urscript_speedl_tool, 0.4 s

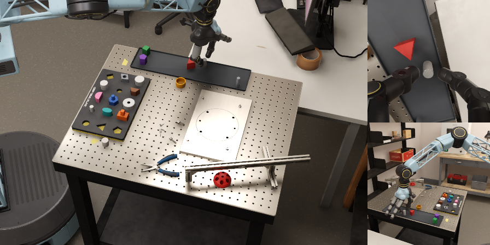R 91 1453 1548, 3 100 4, 58 -5 82, 28, tips 0 -27 176, 30 125 157, 0 25 178, -30 123 159. Base. Camera 2383, 1 76 64, 100 -1 0

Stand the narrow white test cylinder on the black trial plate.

speedl(in_tool([0.001, -0.001, 0.011, 0.00, 0.00, 0.00]), a=5)
rq_move(234)
set_thumb([0.000, 0.014, 0.000])
set_index([0.000, 0.000, 0.000])
set_middle([0.000, -0.015, 0.000])
set_ring([0.000, 0.000, 0.000])
set_base([0.000, 0.000, 0.000])
